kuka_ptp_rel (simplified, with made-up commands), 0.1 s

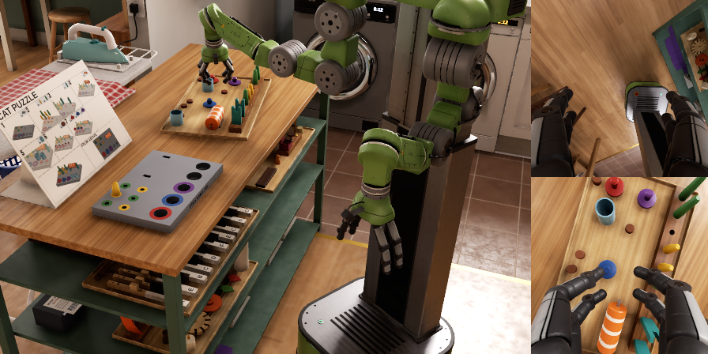R joints 72 0 80 29 123 121 -90, 177 -713 125, -19 -25 -95, -88 47 5, 40, tips 18 -28 146, 18 28 147, -18 28 146, -18 -28 146. L joints 18 -32 93 57 75 -165 147, 424 309 127, 0 0 -100, 0 -100 0, 126, tips 18 74 147, 18 -74 147, -18 -74 147, -18 74 147. Torso joints 732. Base. Camera 1283 1083 1016, -50 -68 -53, -81 59 1

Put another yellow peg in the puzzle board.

R: PTP_REL {A1 2.30, A2 -1.81, A3 0.54, A4 1.35, A5 -0.16, A6 0.11, A7 1.18}
R: GRIP(40.2)
L: PTP_REL {A1 -0.04, A2 0.08, A3 -0.04, A4 -0.06, A5 -0.02, A6 0.01, A7 0.03}
